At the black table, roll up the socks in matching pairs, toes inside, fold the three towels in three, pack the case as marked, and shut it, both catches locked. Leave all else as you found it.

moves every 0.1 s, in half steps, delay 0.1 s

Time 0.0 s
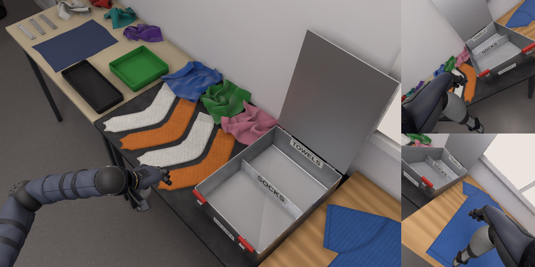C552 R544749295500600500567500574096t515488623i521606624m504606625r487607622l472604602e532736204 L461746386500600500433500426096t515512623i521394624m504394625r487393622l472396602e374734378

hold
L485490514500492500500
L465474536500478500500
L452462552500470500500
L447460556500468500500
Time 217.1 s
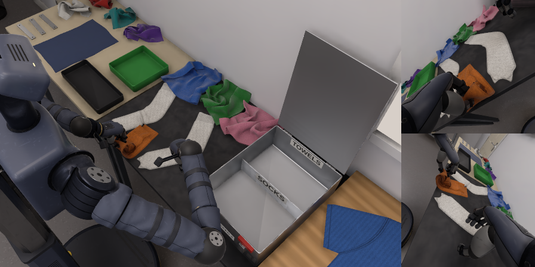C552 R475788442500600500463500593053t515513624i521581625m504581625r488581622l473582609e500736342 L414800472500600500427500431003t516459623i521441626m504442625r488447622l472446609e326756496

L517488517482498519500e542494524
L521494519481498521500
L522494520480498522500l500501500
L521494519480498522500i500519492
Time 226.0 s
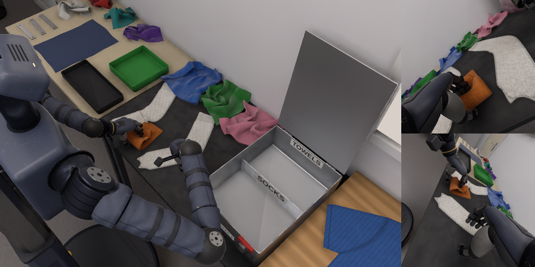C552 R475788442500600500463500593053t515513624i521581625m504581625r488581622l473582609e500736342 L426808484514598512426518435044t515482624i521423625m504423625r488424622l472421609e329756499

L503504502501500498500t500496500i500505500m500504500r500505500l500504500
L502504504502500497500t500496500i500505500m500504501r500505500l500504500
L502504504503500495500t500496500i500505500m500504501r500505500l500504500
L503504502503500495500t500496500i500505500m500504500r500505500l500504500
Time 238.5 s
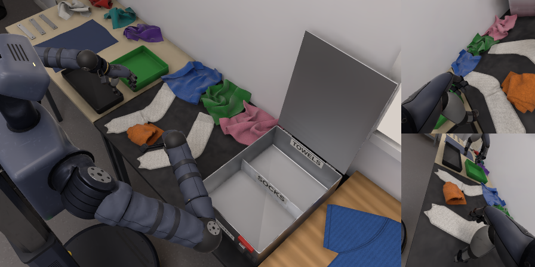C552 R465786453500600500481500598093t515493624i521601625m504602625r487603622l472600604e498744355 L419773520500600500415500448050t515486624i521421625m504421625r488420621l472418609e317723515

R451486556500530500500
R451490556500530500500
R451500556501532498500
R455508554501532498500
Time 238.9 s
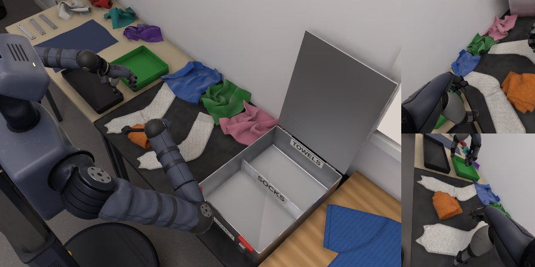C552 R455783465500600500504500600096t515489623i521604624m504604625r488604622l472603603e492751371 L419773520500600500415500448050t515486624i521421625m504421625r488420621l472418609e317722515

R458514554500534500500
R459514552500536500500
R458514554501536498500
R460514555501534498500
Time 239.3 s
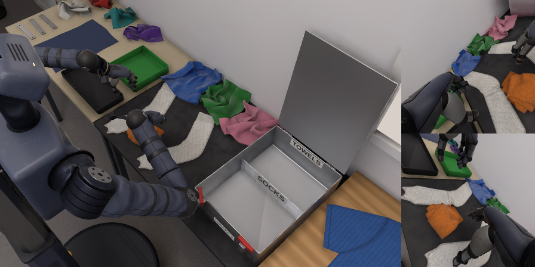C552 R445786477499600500529501596096t515489623i521604624m504604625r488604622l472603603e480758387 L419773520500600500415500448050t515486624i521421625m504421625r488420621l472418609e317723515

R458514554500534500500
R461514549500532500500e442504562
R476508532501520498500
hold
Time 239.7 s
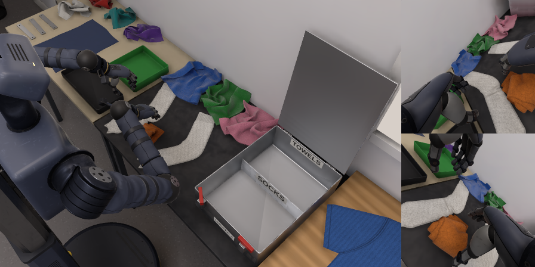C552 R436789488499600500552501585096t515489623i521604624m504604625r488604622l472603603e466761400 L419773520500600500415500448050t515486624i521421625m504421625r488420621l472418609e317723515

hold
hold
hold
hold
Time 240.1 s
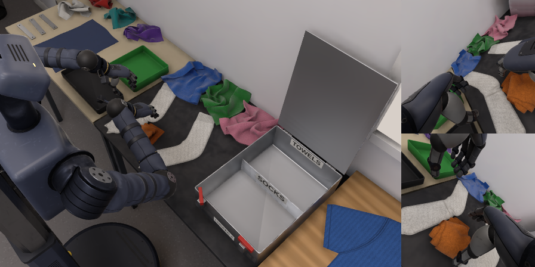C552 R436789489500600500555500584096t515489623i521604624m504604625r488604622l472603603e464761402 L419772520500600500415500448050t515486624i521421625m504421625r488420621l472418609e317723515

R500516500
R500532500
R501540498
R500538500
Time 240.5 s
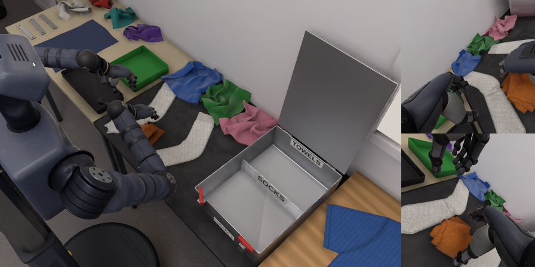C552 R435792489500600500555500584096t515489623i521604624m504604625r488604622l472603603e464762401 L419773520500600500415500448050t515486624i521421625m504421625r488420621l472418609e317723515

R498540499
R498538499
R501538498
R501538498
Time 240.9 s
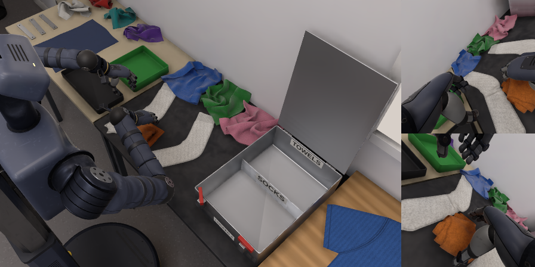C552 R435801489500600500555500584096t515489623i521604624m504604625r488604622l472603603e463764399 L419773520500600500415500448050t515486624i521421625m504421625r488420621l472418609e317723515

R500538500
R500536500e498502496
R500522500
R500508500
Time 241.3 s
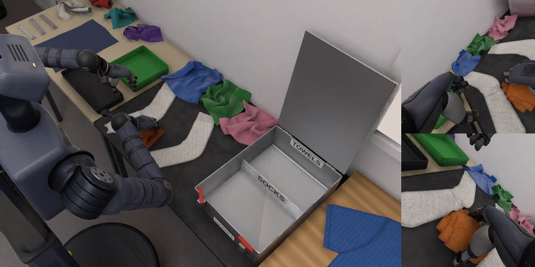C552 R435809489500600500554500584096t515489623i521604624m504604625r488604622l472603603e461765397 L419772520500600500415500448050t515486624i521421625m504421625r488420621l472418609e317723515

hold
hold
Ri499500500
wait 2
Ri500499500
Rt500509501i500491502m500493500r500495500l500497502
Rt500515501i500485501m500487500r500489500l500493504
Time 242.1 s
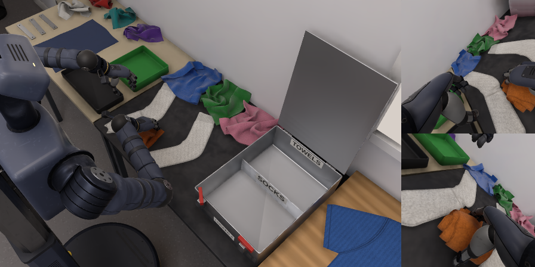C552 R435810489501600501555499584096t515490624i521604624m504604625r488604622l472603603e461765397 L419773520500600500415500448050t515486624i521421625m504421625r488420621l472418609e317723515

Rt500513500i500486500m500487500r500489500
Rt500510500i500489500m500487501r500489500l500491504
Rt500512500i500488500m500488500r500489500l500491503
Rt500514500i500487500m500488500r500489500l500490502
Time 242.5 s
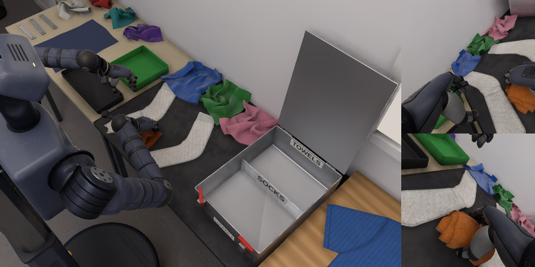C552 R435810490500600501555499584067t515506624i521587625m504588625r488590622l472593608e461765397 L419773520500600500415500448050t515486624i521421625m504421625r488420621l472418609e317723515

Rt500512500i500488500m500488500r500489500l500488501
Rt500510500i500488500m500488500r500488500l500488500
Rt500509500i500488500m500488500r500488500l500489500
Rt500509500i500490500m500489500r500487500l500489500
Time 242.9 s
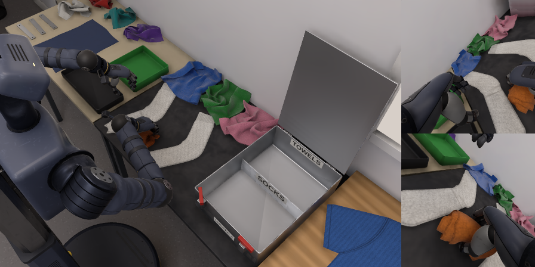C552 R435810489500600500555499584037t515520625i521572626m504573625r488575622l472577609e461765397 L419773520500600500415500448050t515486624i521421625m504421625r488420621l472418609e317723515

Rt500509500m500495500r500494500l500493500
Rt500505500m500496500r500495499l500495500
Rt500502499m500499499r500496499l500495500
Rt501507498i500495499m500497499r500492500l500492500
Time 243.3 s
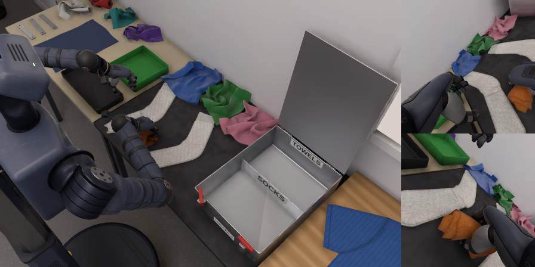C552 R435810489500600500555499584025t515526625i521566626m504565626r488565622l472568609e461765397 L419773520500600500415500448050t515486624i521421625m504421625r488420621l472418609e317723515

Rt501512497i500493498m500496499
Rt501514497i500492498
hold
Rt501510497
Rt500509498l500499500
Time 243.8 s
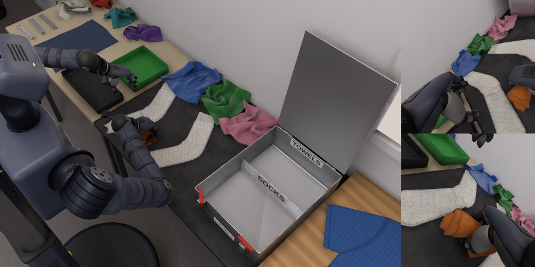C552 R435810489500600500554500584018t515530624i521563625m504563625r487560622l472560609e461765397 L419773520500600500415500448050t515486624i521421625m504421625r488420621l472418609e317723515

Rt500507498i500495499
hold
Rt500506499i500496499r500497499
Rt500506499
Rt500505499
Rt500505499i500497499
Rm500499500
Rt500505499
hold
Ri500497500
hold
hold
Rt500504499l500499500
hold
Rt500503500
Ri500498500
hold
Rr500498500
Ri500498499r500497500l501499500
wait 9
R500490500
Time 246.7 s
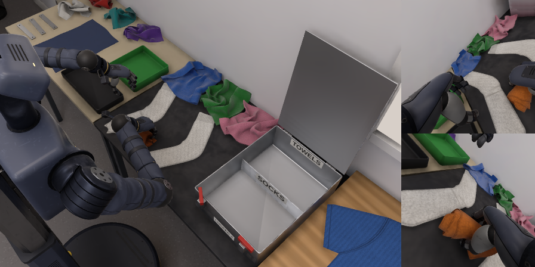C552 R435810489500600500555500584022t515526625i521563626m504563625r487557623l473558609e461765397 L419773520500600500415500448050t515486624i521421625m504421625r488420621l472418609e317723515

R500480500
R500474500
R500474500
R500472500
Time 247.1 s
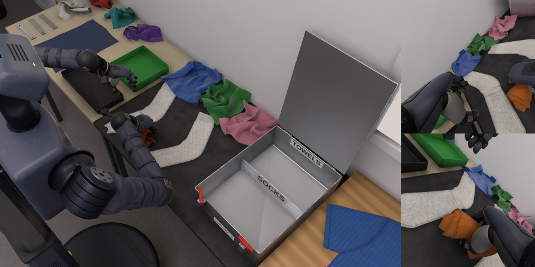C552 R435806489500600500554500584022t515526625i521563626m504563625r487557622l473558609e462765398 L419773520500600500415500448050t515486624i521421625m504421625r488420621l472418609e317723515

R503470500
R507460497
R513452495
R516446494
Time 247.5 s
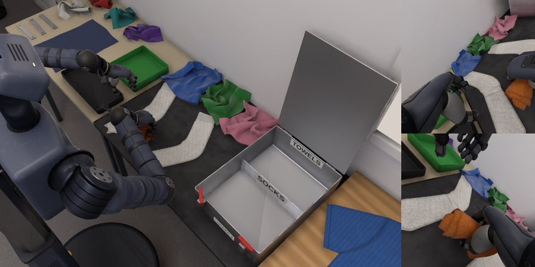C552 R436798489500600500554500584022t515526625i521563626m504563625r487557622l473558609e463764399 L419773520500600500415500448050t515486624i521421625m504421625r488420621l472418609e317723515

R517446493e521484508
R517446493e523482509
R515450493
R509466497
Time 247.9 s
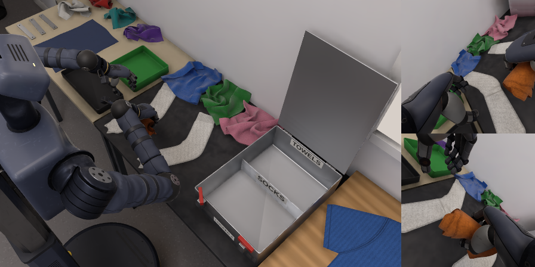C552 R440787488500600500555499584022t515526625i521563626m504563625r487557622l473558609e467761400 L419773520500600500415500448050t515486624i521421625m504421625r488420621l472418609e317723515

hold
hold
hold
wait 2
R524486480500504500500
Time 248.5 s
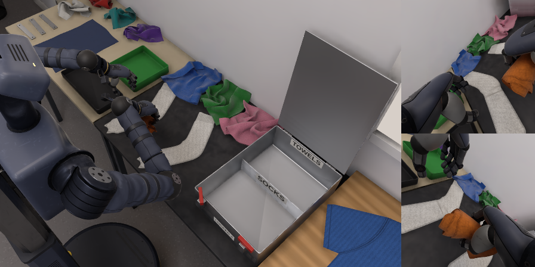C552 R441784487500600500555500584022t515526625i521563626m504563625r487557622l473558609e468760401 L419773520500600500415500448050t515486624i521421625m504421625r488420621l472418609e317723515

R547474457500506500500
R559468446500506500500
R561468447500506500500
R559468451500508500500e541488458
